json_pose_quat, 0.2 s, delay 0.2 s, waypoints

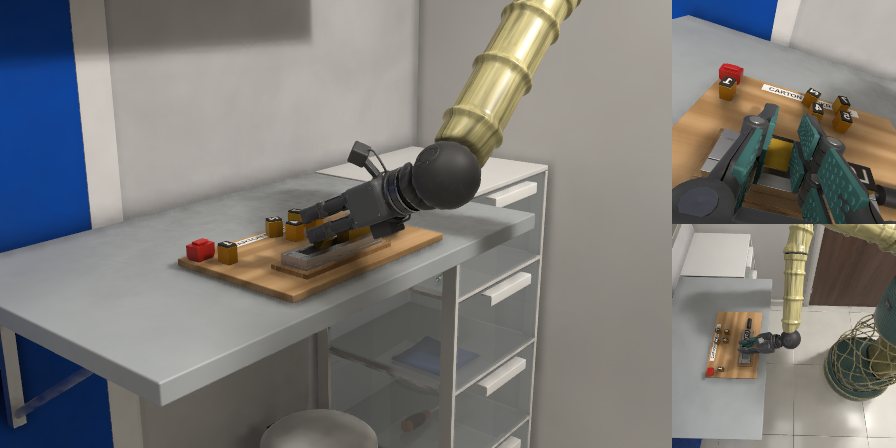R 849 108 76, 90 -7 -42, -8 -100 -1, 23. Camera 184 1013 402, 55 -78 -28, -82 -58 -1
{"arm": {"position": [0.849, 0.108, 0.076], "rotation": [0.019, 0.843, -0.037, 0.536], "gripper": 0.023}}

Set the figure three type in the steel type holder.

{"arm": {"position": [0.849, 0.108, 0.066], "rotation": [0.021, 0.843, -0.039, 0.536], "gripper": 0.039}}
